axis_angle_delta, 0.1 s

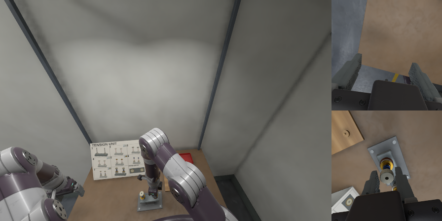R 328 -20 144, 0 0 -100, -94 33 0, 33. L 380 429 237, 0 0 -100, 0 -100 0, 94. Base. Camera 29 -18 963, 81 -19 -56, -23 -97 0

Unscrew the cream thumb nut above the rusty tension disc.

right position: 0.0 0.0 0.0; rotation: -0.01 -0.01 -1.00 21.2; gripper: 1.6
left position: 0.0 0.0 0.0
base: 0.0 0.0 0.0
